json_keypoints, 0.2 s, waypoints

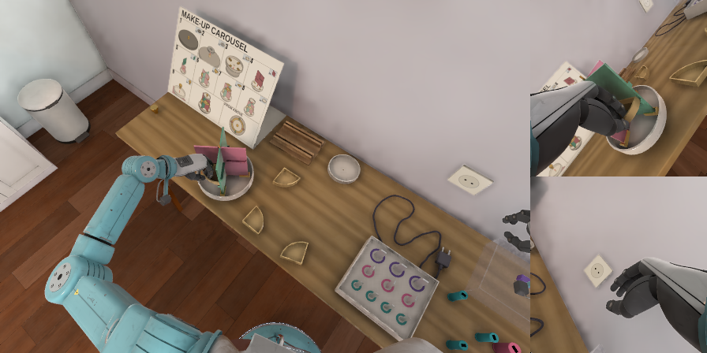R 601 -353 210, 48 13 -87, 84 22 50, 18, tips 15 30 124, 24 63 126, 6 63 126. L 477 461 105, 19 -9 -98, -83 52 -21, 1, tips 15 -38 125, 24 -56 125, 7 -54 125. Base. Camera 139 121 923, 44 18 -88, 39 -92 1
{"right": {"points": [542.4, -368.6, 314.1, 584.7, -357.4, 200.8, 616.3, -349.1, 219.7], "thumb": [15.1, 30.4, 124.4], "index": [24.0, 63.4, 125.7], "middle": [6.3, 62.9, 125.6]}, "left": {"points": [453.4, 471.7, 222.6, 467.7, 466.5, 103.1, 485.5, 455.3, 107.7], "thumb": [15.4, -38.4, 124.6], "index": [23.9, -55.8, 125.1], "middle": [6.5, -54.0, 125.5]}, "base": [0.0, 0.0, 0.000]}

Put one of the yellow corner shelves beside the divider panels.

{"right": {"points": [542.9, -368.2, 314.5, 584.2, -356.6, 200.8, 616.2, -348.1, 219.6], "thumb": [14.8, 29.5, 124.4], "index": [23.9, 63.4, 125.7], "middle": [6.3, 63.0, 125.5]}, "left": {"points": [453.3, 471.4, 228.6, 466.5, 467.2, 108.8, 486.7, 454.6, 114.0], "thumb": [15.4, -36.4, 123.6], "index": [23.9, -57.8, 124.1], "middle": [6.5, -56.0, 124.5]}, "base": [0.2, 0.5, 0.000]}
